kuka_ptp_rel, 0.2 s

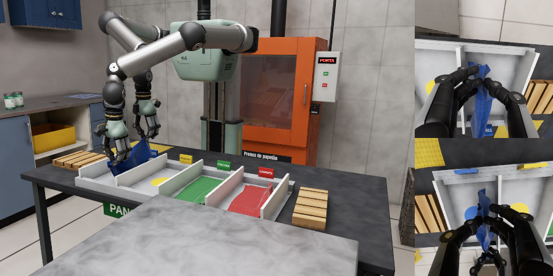R joints 103 3 -119 95 -60 11 83, 481 25 147, -1 1 -100, -16 99 1, 0, tips 0 -10 144, 23 18 147, 0 6 144, -23 18 147. L joints 93 0 -129 54 -55 26 -110, 655 48 101, 1 -7 -100, 15 -99 7, 0, tips 0 8 144, 23 -18 147, 0 -10 144, -23 -18 147. Torso joints 817. Base. Camera 1359 950 460, -79 -56 -25, -58 81 1

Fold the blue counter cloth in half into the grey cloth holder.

R: PTP_REL {A1 -0.39, A2 0.74, A3 -0.46, A4 0.44, A5 0.34, A6 -0.65, A7 -0.38}
L: PTP_REL {A1 -0.29, A2 -0.99, A3 -0.29, A4 -1.47, A5 -0.06, A6 0.69, A7 -0.15}
